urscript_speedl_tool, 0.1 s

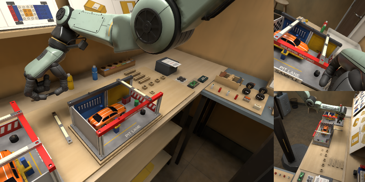R -265 341 416, 8 99 -10, -77 0 -64, 12, tips 22 35 129, 23 78 131, 8 52 90, -14 48 79. Base. Camera 1292, 5 57 82, 100 -8 0

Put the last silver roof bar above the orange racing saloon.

speedl(in_tool([-0.002, 0.000, 0.015, 0.00, 0.00, 0.00]), a=5)
rq_move(229)
set_thumb([0.000, 0.000, 0.000])
set_index([0.000, 0.000, 0.000])
set_middle([0.000, 0.000, 0.000])
set_ring([0.000, 0.000, 0.000])
set_base([0.000, 0.000, 0.00])
